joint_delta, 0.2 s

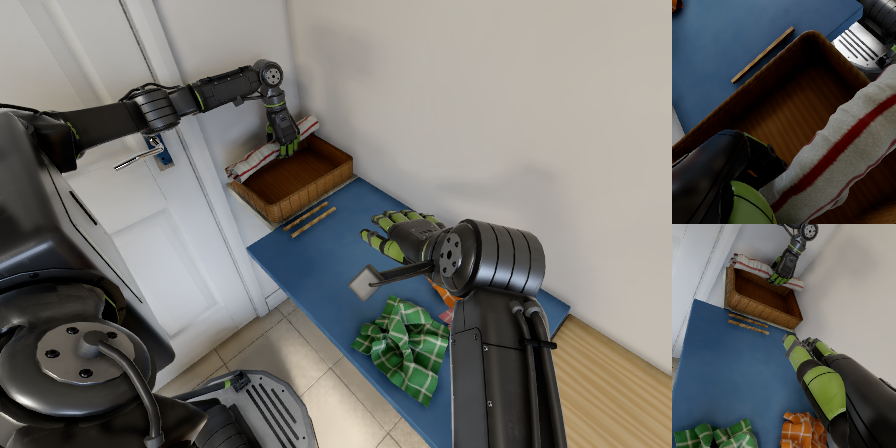R joints 42 74 -32 121 101 -66 -22, 399 -243 256, 4 8 -100, 49 87 9, 29, tips 56 104 74, 27 143 96, 4 153 102, -18 145 97, -40 122 85. L joints 67 36 -56 48 71 -91 -83, 571 379 109, 0 49 -87, 0 87 49, 36, tips 18 -16 125, 21 -68 125, 4 -66 126, -13 -65 122, -28 -62 109. Torso joints 466. Base. Camera 150 -405 669, 44 54 -72, 75 -66 -4

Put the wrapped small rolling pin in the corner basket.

R501499500500499499501499t500500500i500500500m500501499r500501500l500500500 L503482499457498511477485t499470493i499516495m500509496r500504499l500501500 B500500500
